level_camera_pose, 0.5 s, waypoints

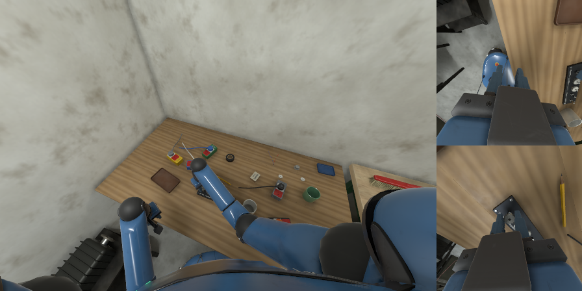R -90 783 365, 0 100 0, 75 0 66, 25. L -290 719 184, -3 99 12, 74 -6 67, 30. Base. Camera 831, 0 75 66, 100 0 0
R478696341500600500575500566025 L428680296497599512574494567030 B500500500

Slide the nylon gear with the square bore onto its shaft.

R478697341500600500577500564000 L428680296497599512574494567029
